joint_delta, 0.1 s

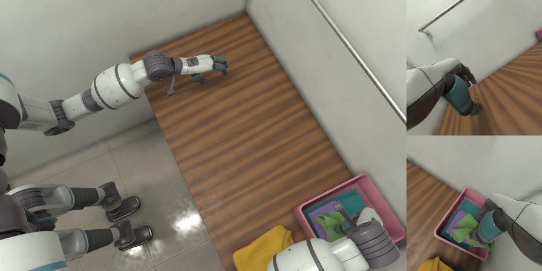R joints 53 30 -9 79 31 -90 2, 801 -427 208, -21 0 -98, 98 0 -21, 7, tips 19 39 154, 25 66 153, 5 66 153. L joints 15 17 -1 114 18 -47 1, 692 256 143, 48 -7 -87, -87 11 -48, 60, tips 21 -18 153, 30 -98 155, 6 -98 154. Torso joints 534. Base. Camera 396 -269 1148, 14 30 -94, 90 -43 0

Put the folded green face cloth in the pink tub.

R498499497494498502499494t506536486i503482492m501491496 L500500500500500500500501t500500500i500500500m500500500 B500500500
